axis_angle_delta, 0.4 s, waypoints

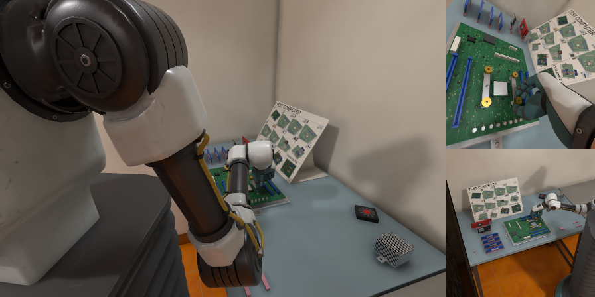R 469 -320 56, 3 0 -100, 99 -12 3, 20, tips 14 29 125, 24 65 125, 6 65 125, -10 40 66, -22 39 59. Base. Camera -192 -312 510, 90 16 -41, 15 -99 -6

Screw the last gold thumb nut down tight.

position: -0.1 0.1 -0.1; rotation: 0.11 -0.99 0.00 1.5; gripper: 0.9; thumb: 0.0 0.7 0.0; index: 0.0 -0.6 0.0; middle: 0.0 -0.5 0.1; ring: 0.0 0.0 0.0; little: 0.0 0.0 0.0
base: 0.0 0.0 0.0
